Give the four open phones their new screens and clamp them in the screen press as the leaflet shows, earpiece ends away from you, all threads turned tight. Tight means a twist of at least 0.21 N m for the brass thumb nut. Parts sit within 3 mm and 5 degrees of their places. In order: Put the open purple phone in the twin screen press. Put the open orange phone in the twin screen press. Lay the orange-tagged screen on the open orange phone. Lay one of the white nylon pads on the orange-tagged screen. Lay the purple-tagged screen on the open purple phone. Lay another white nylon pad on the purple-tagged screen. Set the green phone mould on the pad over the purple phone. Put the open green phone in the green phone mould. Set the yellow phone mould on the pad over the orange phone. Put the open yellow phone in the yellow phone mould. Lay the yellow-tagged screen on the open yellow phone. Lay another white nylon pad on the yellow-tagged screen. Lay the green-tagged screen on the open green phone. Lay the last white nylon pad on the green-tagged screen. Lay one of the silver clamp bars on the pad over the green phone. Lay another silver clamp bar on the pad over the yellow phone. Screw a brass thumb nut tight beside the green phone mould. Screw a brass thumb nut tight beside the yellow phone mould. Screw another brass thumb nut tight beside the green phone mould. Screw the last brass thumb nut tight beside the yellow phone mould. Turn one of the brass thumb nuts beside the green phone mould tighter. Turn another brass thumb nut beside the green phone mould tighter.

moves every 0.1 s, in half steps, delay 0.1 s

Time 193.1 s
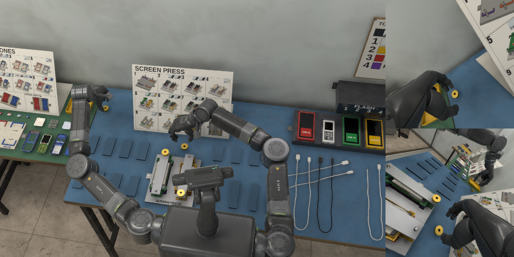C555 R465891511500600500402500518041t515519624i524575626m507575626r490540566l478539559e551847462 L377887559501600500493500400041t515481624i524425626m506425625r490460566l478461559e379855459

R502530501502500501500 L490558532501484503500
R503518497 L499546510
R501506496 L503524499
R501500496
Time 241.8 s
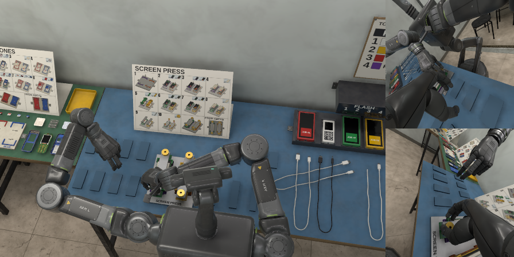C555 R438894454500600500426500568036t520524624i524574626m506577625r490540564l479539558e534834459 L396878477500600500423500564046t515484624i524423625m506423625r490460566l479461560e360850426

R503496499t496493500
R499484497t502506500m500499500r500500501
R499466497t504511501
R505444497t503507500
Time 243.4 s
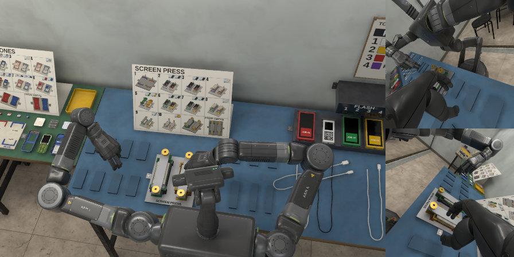C555 R486878460499600500403499524046t515516624i524577626m506577625r490540566l478539560e585840452 L396878477500600500423500564046t515484624i524423625m506423625r490460566l479461560e360850426

R565498506
R537498503
hold
hold
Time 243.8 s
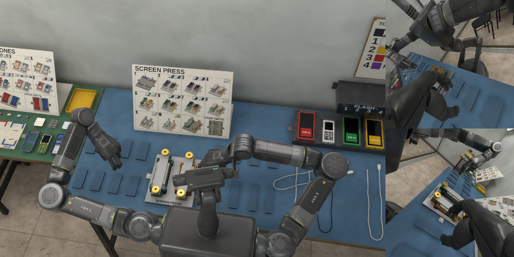C555 R497878462500600500402500517046t515516624i524577626m506577625r490540566l478539560e596844445 L396878477500600500423500564046t515484624i524423625m506423625r490460566l479461560e360850426

hold
hold
L508496502500486500500
L512496508500474500500
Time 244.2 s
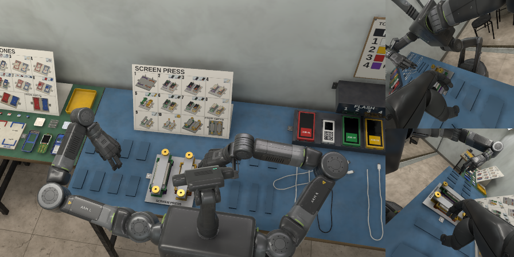C555 R497878462500600500402500518046t515516624i524577626m506577625r490540566l478539560e596844445 L396878477500600500423500564046t515484624i524423625m506423625r490460566l479461560e360850426

L513498510500464500500
L513498510500464500500
L513498510500462500500
L515496511502462501500
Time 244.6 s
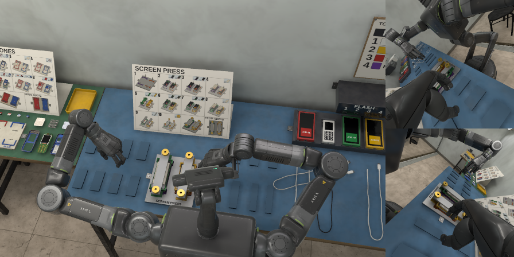C555 R497878462500600500402500518046t515516624i524577626m506577625r490540566l478539560e596844445 L398878479500600500412500548046t515484624i524423625m506423625r490460566l479461560e359851425

L515496511502462501500
L515496511503464499500
L515498513501464498500
L513498510500466500500
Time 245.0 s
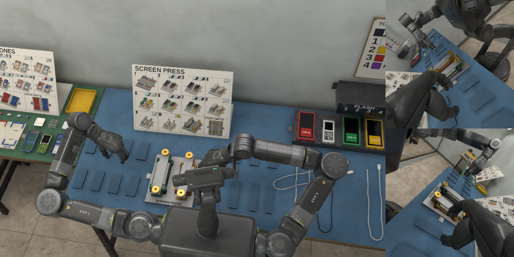C555 R497878462500600500402500518046t515516624i524577626m506577625r490540566l478539560e596844445 L401877482500600500403500525046t515484624i524423625m506423625r490460566l479461560e358852422

L510498507500476500500
hold
hold
hold
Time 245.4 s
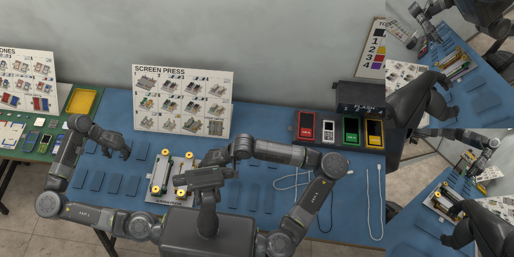C555 R497878462500600500402500518046t515516624i524577626m506577625r490540566l478539560e596844445 L402878484500600500400500509046t515484624i524423625m506423625r490460566l479461560e358853420

hold
hold
L501498498
L499498497
hold
L501498498
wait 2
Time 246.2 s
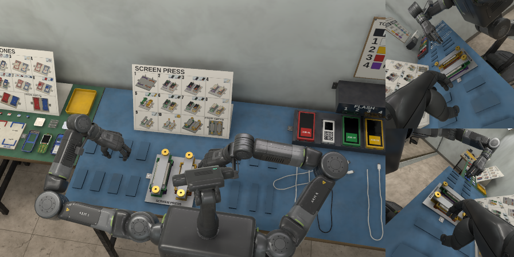C555 R497878462500600500402500518046t515516624i524577626m506577625r490540566l478539560e596844445 L402878484500600500400500509046t515484624i524423625m506423625r490460566l479461560e358853420

hold
hold
hold
hold
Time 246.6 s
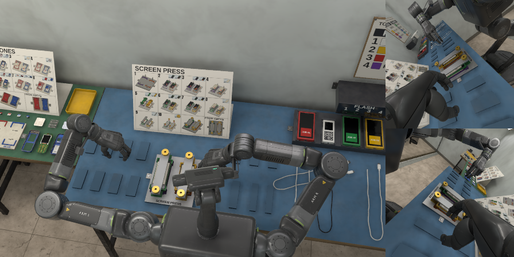C555 R497878462500600500402500518046t515516624i524577626m506577625r490540566l478539560e596844445 L402878484500600500400500509046t515484624i524423625m506423625r490460566l479461560e358853420

hold
hold
hold
hold
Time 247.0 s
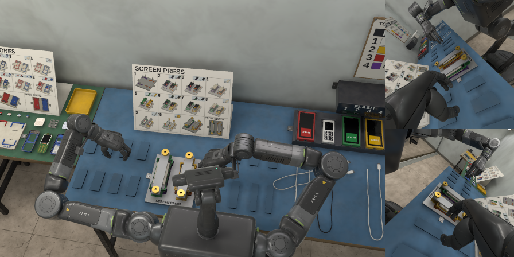C555 R497878462500600500402500518046t515516624i524577626m506577625r490540566l478539560e596844445 L402878484500600500400500509046t515484624i524423625m506423625r490460566l479461560e358853420

done
